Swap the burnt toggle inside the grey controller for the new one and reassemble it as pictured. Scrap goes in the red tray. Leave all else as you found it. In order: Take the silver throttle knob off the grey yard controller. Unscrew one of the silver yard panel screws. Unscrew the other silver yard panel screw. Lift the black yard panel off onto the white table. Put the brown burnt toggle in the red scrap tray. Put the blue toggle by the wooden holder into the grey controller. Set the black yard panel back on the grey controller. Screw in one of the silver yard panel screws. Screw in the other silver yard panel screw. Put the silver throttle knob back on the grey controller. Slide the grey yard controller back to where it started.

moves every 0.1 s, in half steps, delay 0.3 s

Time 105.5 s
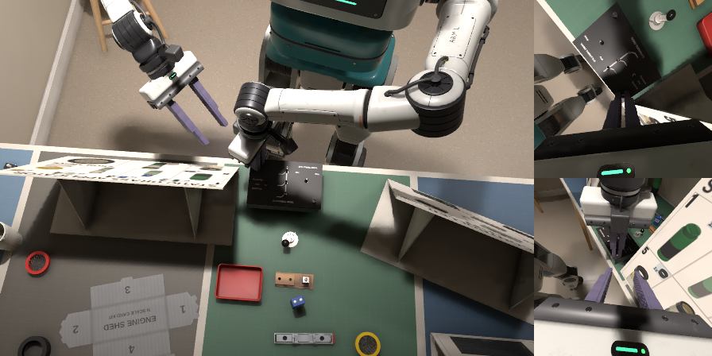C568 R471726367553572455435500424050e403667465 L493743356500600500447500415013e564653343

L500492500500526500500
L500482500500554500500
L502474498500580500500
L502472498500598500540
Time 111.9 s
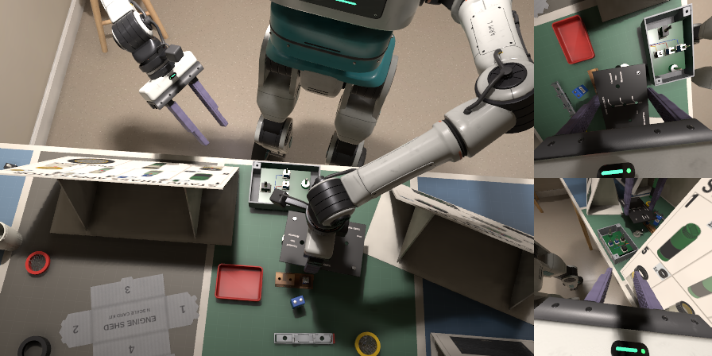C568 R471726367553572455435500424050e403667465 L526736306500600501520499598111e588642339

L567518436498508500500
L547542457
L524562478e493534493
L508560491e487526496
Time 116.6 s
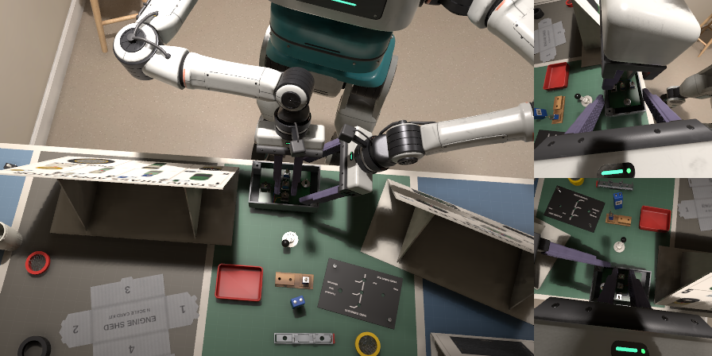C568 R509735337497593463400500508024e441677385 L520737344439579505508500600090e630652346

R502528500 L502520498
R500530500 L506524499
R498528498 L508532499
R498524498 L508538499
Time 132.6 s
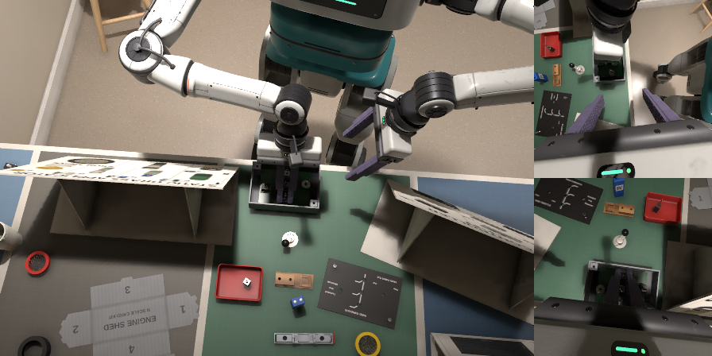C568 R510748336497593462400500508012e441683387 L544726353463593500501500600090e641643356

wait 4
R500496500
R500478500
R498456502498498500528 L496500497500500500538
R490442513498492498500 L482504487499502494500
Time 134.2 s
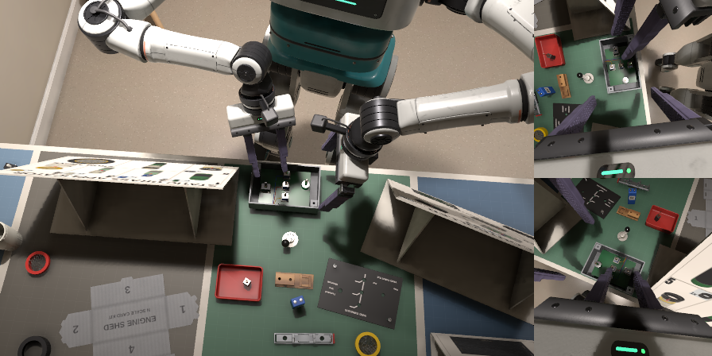C568 R500732349516590459403507477050e419677404 L529729340481598502510500600128e612637343

R427488537479458491500 L508510390494506487500
R428488531479462493500 L528512393495508491500
R435488524479468495500 L545514400497508493500
R453492517483476495500 L565518409496508497500
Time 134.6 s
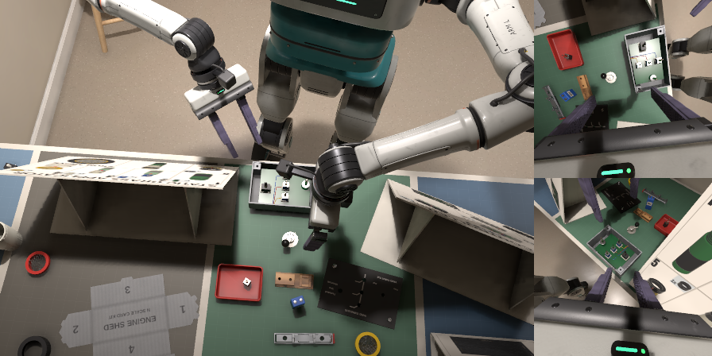C568 R486729361536582456417507445050e404673438 L524731319494600502516499599128e596642339

R470496511488484496500 L576520421496510499500
R487498506494490499500 L578522432498508500500
L566526444498508500500e521518497
L540534466
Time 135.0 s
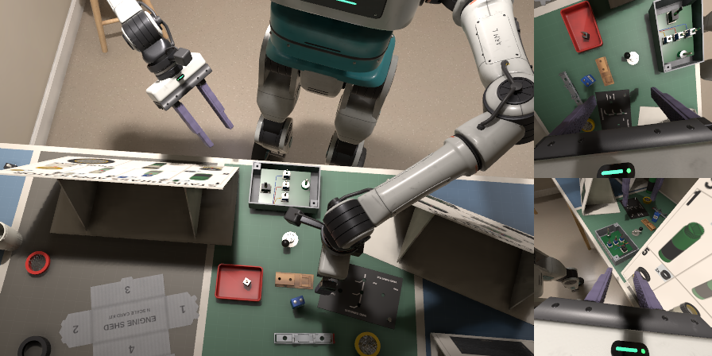C568 R472726366551573455432502427050e403668462 L532734298500600501522499598128e593649338

L514534488
L502522498
R500500500
hold
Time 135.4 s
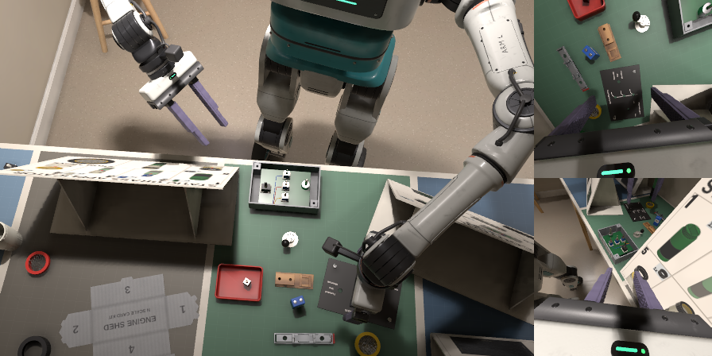C568 R471726367553572455435500424050e403667465 L546740286499600500528500596128e598654337

hold
hold
L502520500
L502542500
L502546500
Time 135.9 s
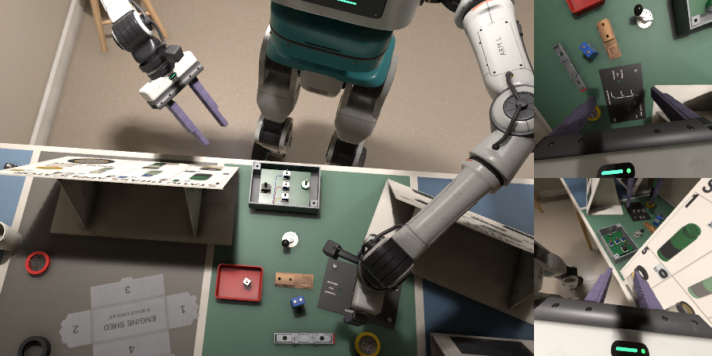C568 R471726367553572455435500424050e403667464 L546743286500600500528500596128e598655337

L500536500
L500530500
L502526500
L502516500
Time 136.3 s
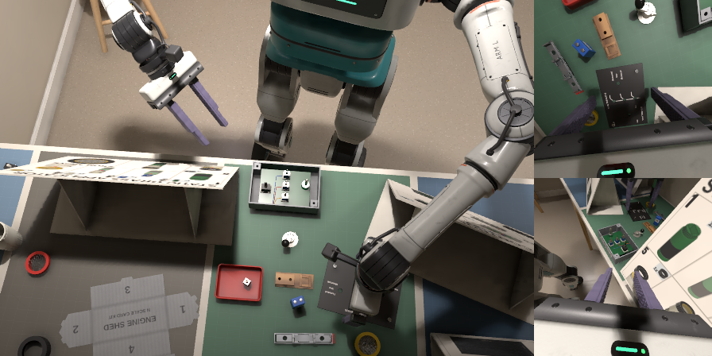C568 R471726367553572455435500424050e403667464 L546749286500600500528500596128e597659336

L500506500
hold
L500500500500500500460
L500500500500500500460
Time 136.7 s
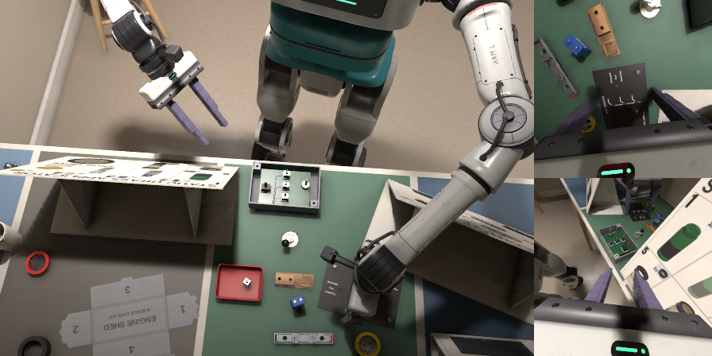C568 R471726367553572455435500424050e403667464 L547755286500600500528500596128e596662336

L500500500500500500460
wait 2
L500502500500500500460
L500502500500500500490
L500502500500500500490
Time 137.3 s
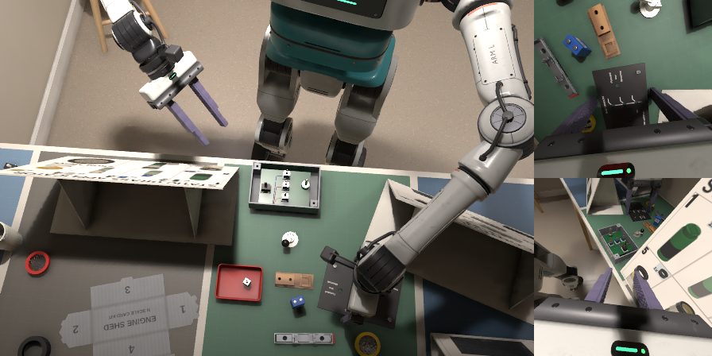C568 R471726367553572455435500424050e403667464 L546755286500600500528500596113e596662336

L500502500500500500490
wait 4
L500484498
L500466498
L500454500
L497450504
L489438508
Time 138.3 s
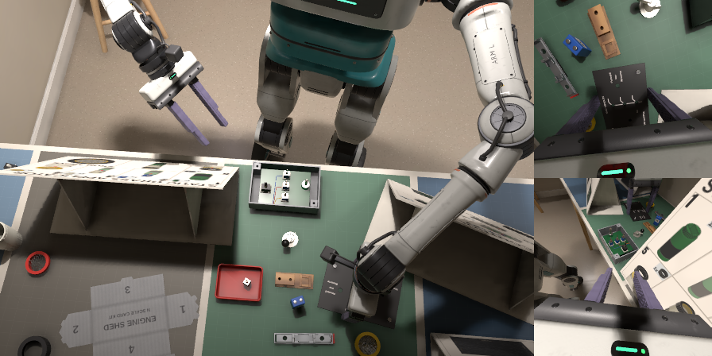C568 R471726367553572455435500424050e403667464 L547754286500600500528500596111e596661336

L477432519500498500500
L457452540500494500500e487462504
L438478559502492498500e475470506
L430492570502492498500
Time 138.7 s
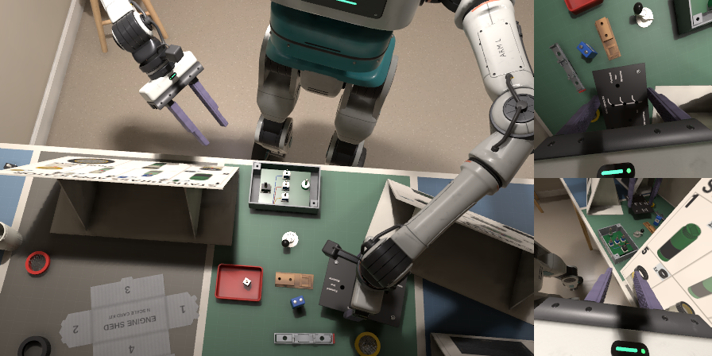C568 R471726367553572455435500424050e403667464 L546743287500600500528500596111e598655337

L433494574500492500500
L442498580500492500500
L450498585500492500500
L459498591502492500500
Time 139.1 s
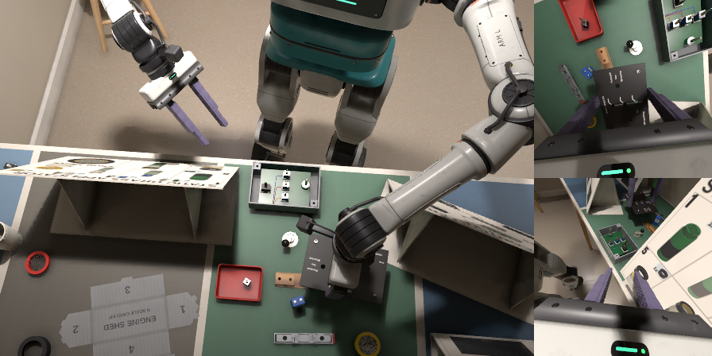C568 R471726367553572455435500424050e403667464 L533736298500600500523500597111e594649338

L467498594502492502500
L469500594502492502500e480474509
L471500593502492500500e474476510
L474500585500494498500
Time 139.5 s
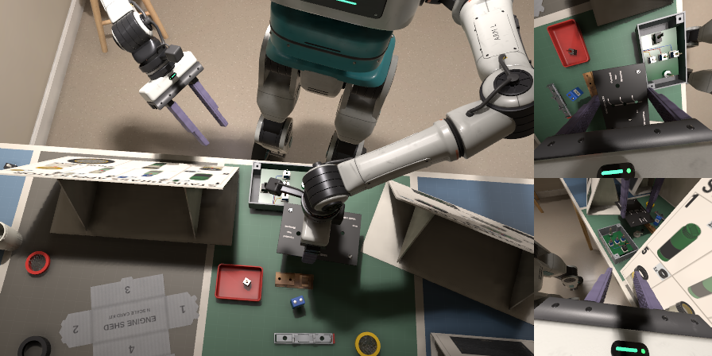C568 R471726367553572455435500424050e403667464 L522736316501600500516500599111e589644339

L476500571500494500500
L483500552
L489500533502498500500
L493500515
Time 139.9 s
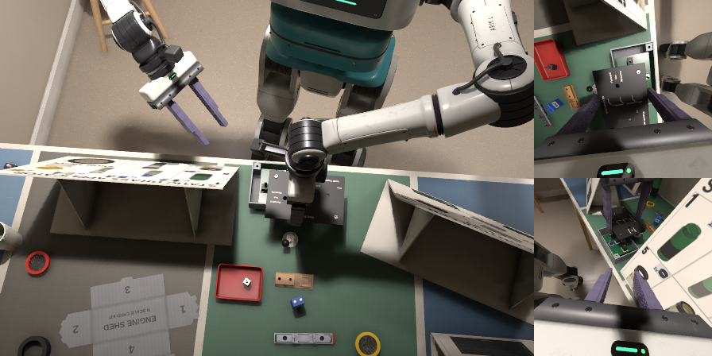C568 R471726367553572455435500424050e403667464 L515736336500600500511500599111e585639341

hold
hold
hold
hold
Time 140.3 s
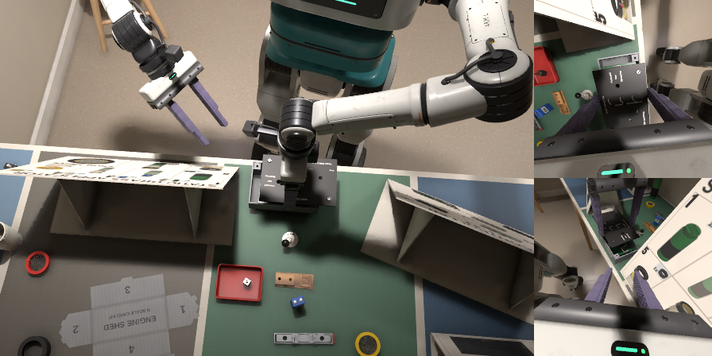C568 R471726367553572455435500424050e403667464 L513736344500600500508500600111e581638342

L484502501
L467506505
L467510505
L475514504
L488518502
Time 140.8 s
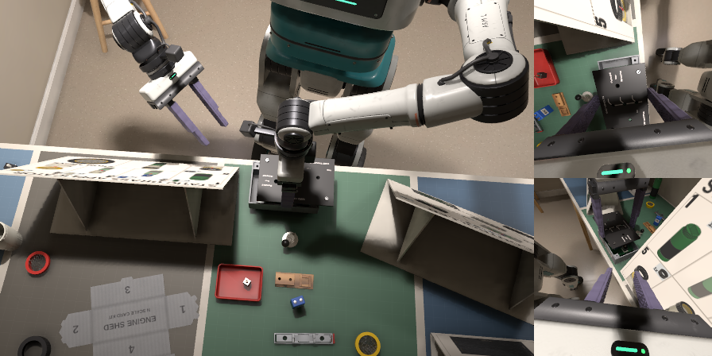C568 R471726367553572455435500424050e403667464 L510736344500600500508500600111e580639342

R500500500 L496520499
L500518500
L500516500
L500514500
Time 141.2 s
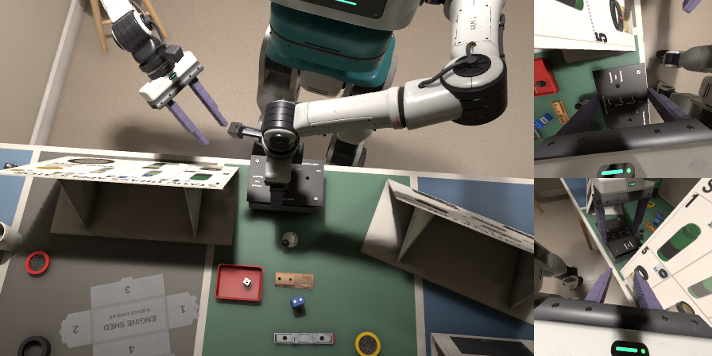C568 R471726367553572455435500424050e403667464 L506740345500600500508500600111e574641342

L500512500
L500508500
L500504498
hold
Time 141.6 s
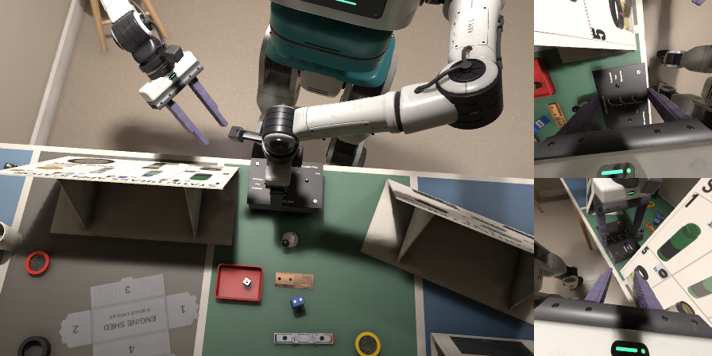C568 R471726367553572455435500424050e403667464 L506743345500600500508500600111e574644342

L502500500
L502500502
L500502502
hold
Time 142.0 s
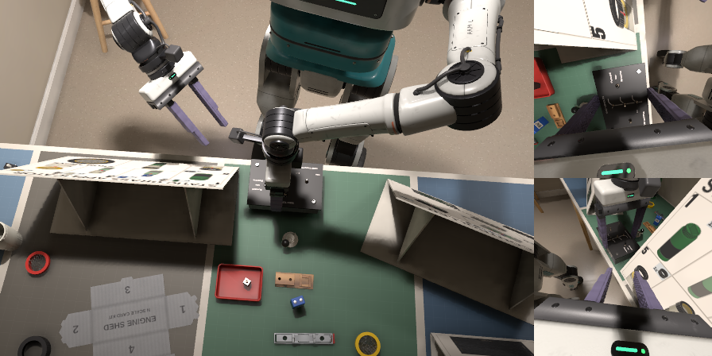C568 R471726367553572455435500424050e403667465 L506744344500600500509500600111e574644341

L498502500
L500502500
L502504500
hold
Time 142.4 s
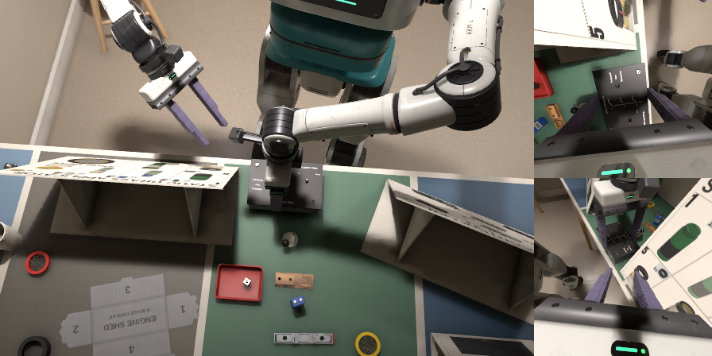C568 R471726367553572455435500424050e403667465 L506744345500600500508500600111e573644341

hold
hold
L500504500
L500500500
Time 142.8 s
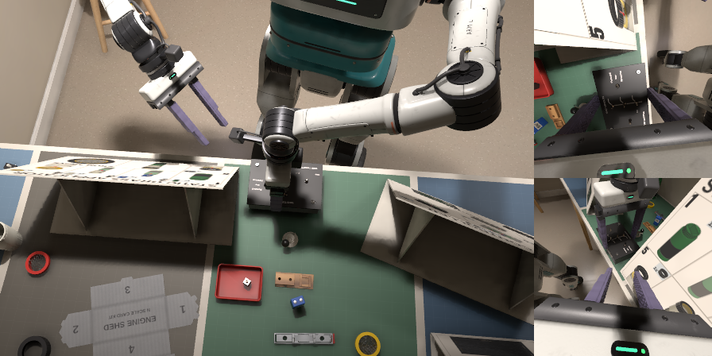C568 R471726367553572455435500424050e403667465 L506745345500600500509500600111e573645341

hold
hold
hold
hold
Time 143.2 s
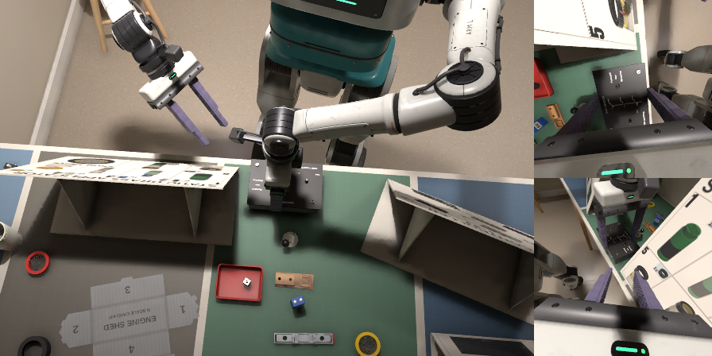C568 R471726367553572455435500424050e403667464 L506745345500600500508500600111e573645341

L500500500500500500513
hold
hold
hold
hold
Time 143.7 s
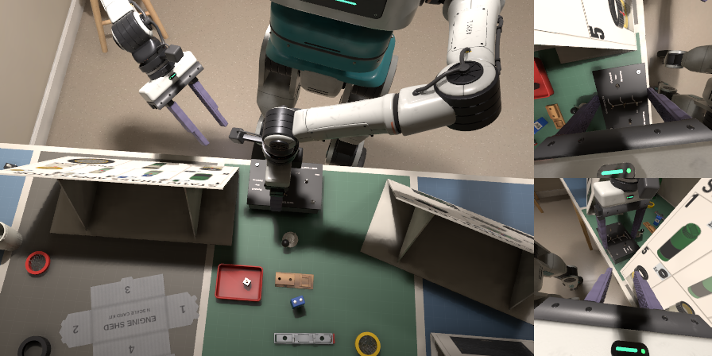C568 R471726367553572455435500424050e403667464 L506745345500600500508500600111e573645341

hold
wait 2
L500480500
L502460500500494500460
L502456498500464500460
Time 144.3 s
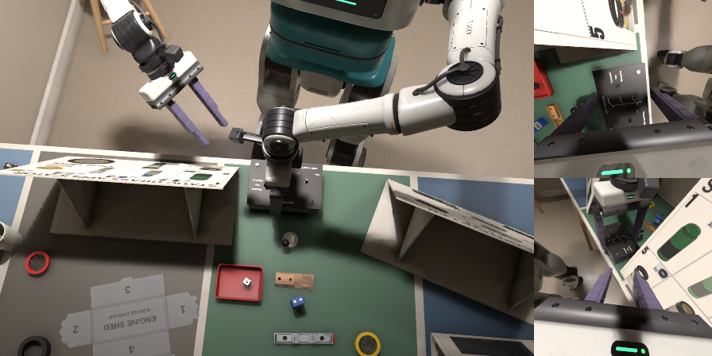C568 R471726367553572455435500424050e403667464 L506745345500600500508500600124e573645341

L507464497500432500460
L516480490500410500500
L525494484500398500460e515472507
L529500482500394500460e517472507
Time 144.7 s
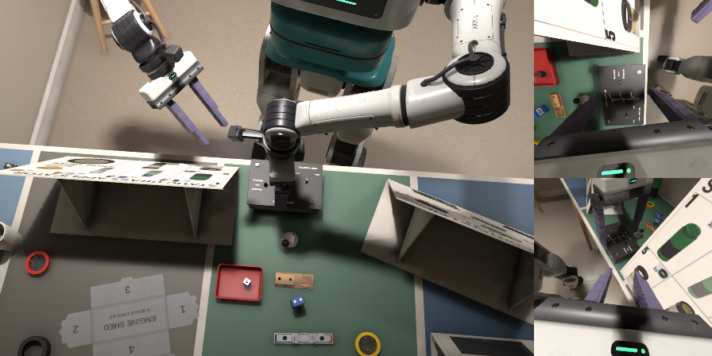C568 R471726367553572455435500424050e403667464 L506737345500600500490500599115e575641342

L529500482500394500460e515474507
L529500482500396500460e513474508
L531502483500396500460e513474510
L531502483500394500467e513476510
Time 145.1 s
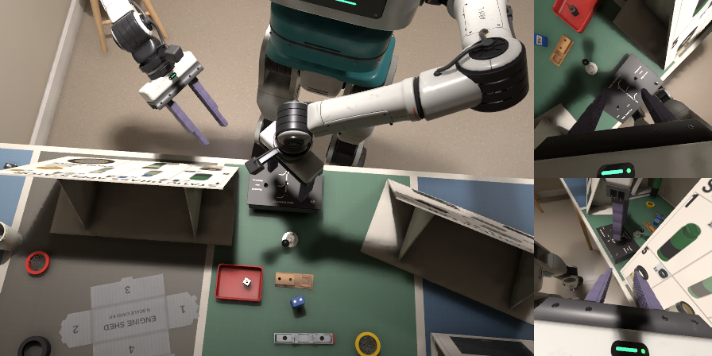C568 R471726367553572455435500424050e403667464 L512736341500600500424500565084e578635344

L529500482500394500500e520490501
L529500482500394500500e528504492
L531504483502396500500e534516487
L527504484500402500500e530512491
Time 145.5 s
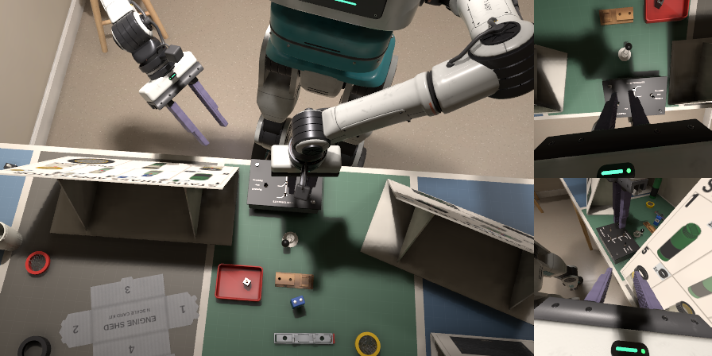C568 R471726367553572455435500424050e403667464 L518736338500600499400500491025e581629346

L522506487500414498500
L516512490500444498500
L509522493500470500500
L505528497500488500500
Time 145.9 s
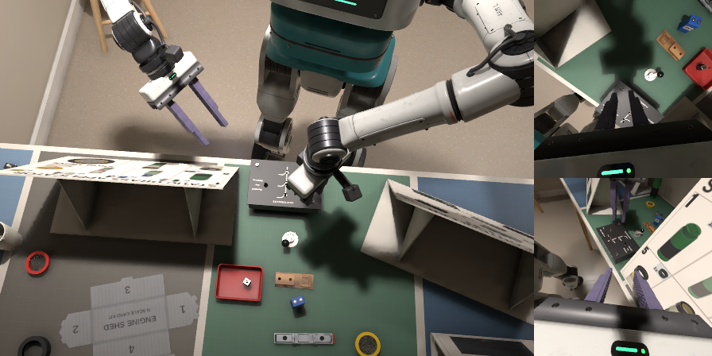C568 R471726367553572455435500424050e403667465 L524736334499600500428499430025e588631344

L502530498
L500518500
L500506502
hold
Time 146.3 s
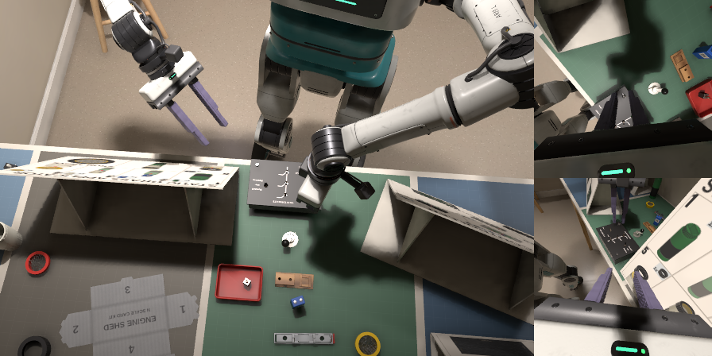C568 R471726367553572455435500424050e403667465 L526741333500600500451500413025e588632343

hold
L500500500500500500474
hold
hold
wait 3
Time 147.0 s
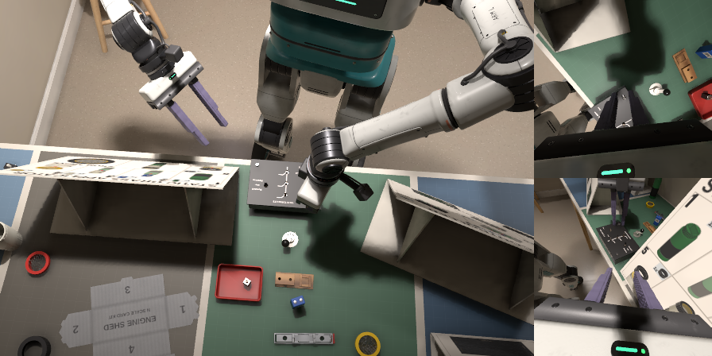C568 R471726367553572455435500424050e403667464 L526743333500600500451500413025e587633343

hold
hold
L500500500500500500512
hold
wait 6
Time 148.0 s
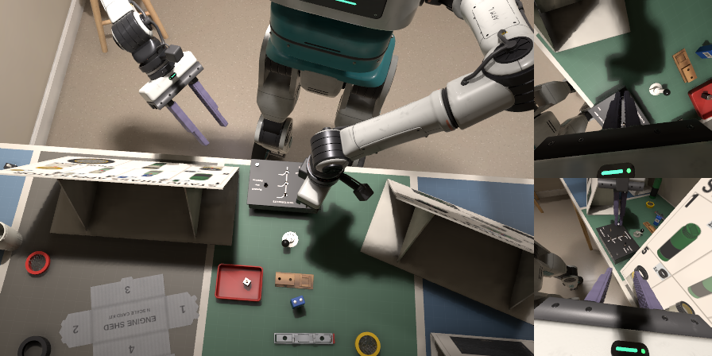C568 R471726367553572455435500424050e403667464 L526743333500600500451500413007e587633343

hold
hold
L498492500500508500500
L498486500500522500500
L500488500500544500500
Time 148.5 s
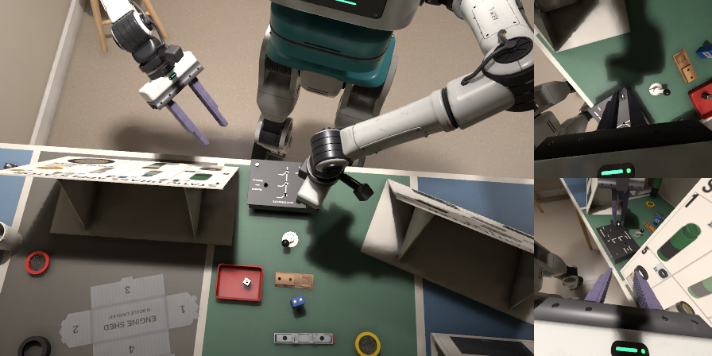C568 R471726367553572455435500424050e403667464 L526743333500600500451500413019e587633343

L500496500500566500500
L500500500500584500500
L498502500500594500500
L498500502500600500500
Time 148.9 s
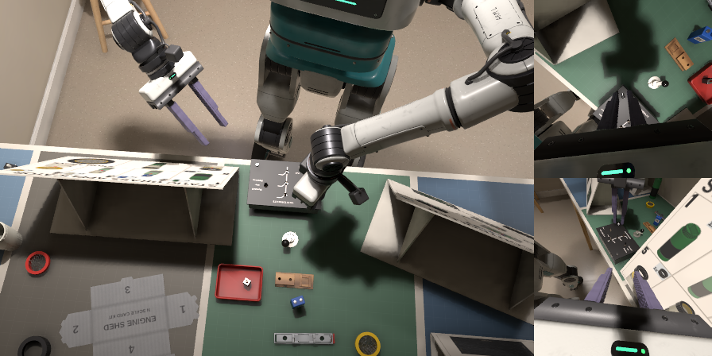C568 R471726367553572455435500424050e403667464 L526741333500600500431500427019e589633343

L498500502500598500500
L500500502500592500500
L500502500500584500500e505510497
L498502500500564500500
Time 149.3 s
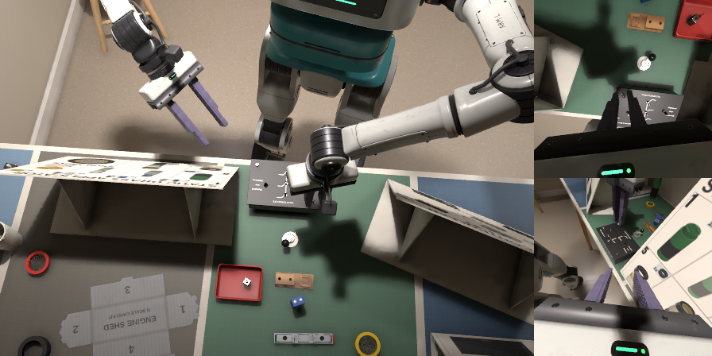C568 R471726367553572455435500424050e403667465 L526741333500600500401500490019e591637341

L498504500500542500500
L500510500500522500500
L500516500
hold
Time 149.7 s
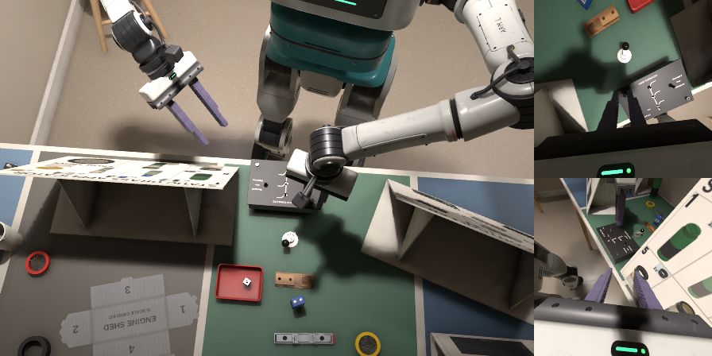C568 R471726367553572455435500424050e403667465 L526741333500600500408500540019e592640340

L500504500
L500500500
hold
hold
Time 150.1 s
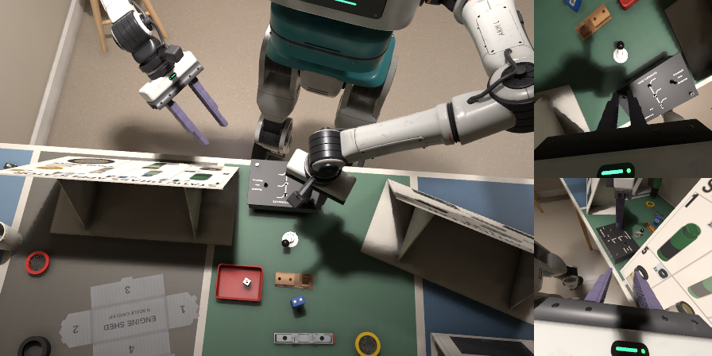C568 R471726367553572455435500424050e403667465 L525743333500600500413500549019e592642339

L498486500500502500500
L498474502498508498500
L502478500494524489500
L504492501491542482500
L502498498490554476500
L503500496491560470500
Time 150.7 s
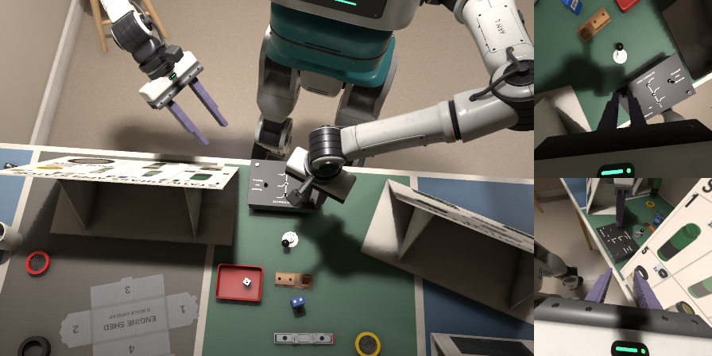C568 R471726367553572455435500424050e403667465 L525741333500600500413500550019e592640340

L502500498493560466500
L502500500496560465500
L502498500500560464500
L502498498502558462500e438504520
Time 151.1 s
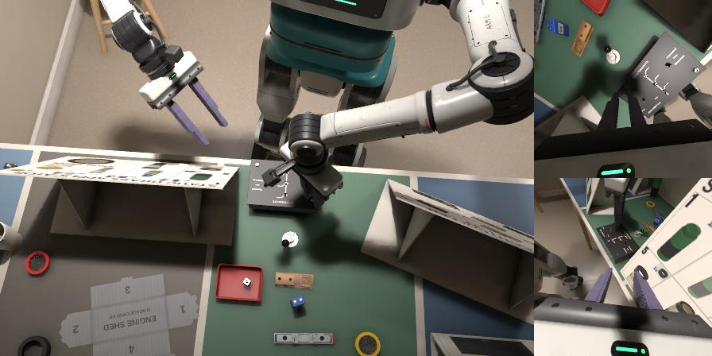C568 R471726367553572455435500424050e403667464 L526739333516598489441518579019e582639341

L502498498504556460500
L500496500507556459500
L500496500511554457500
L502496498511550455500e455536515
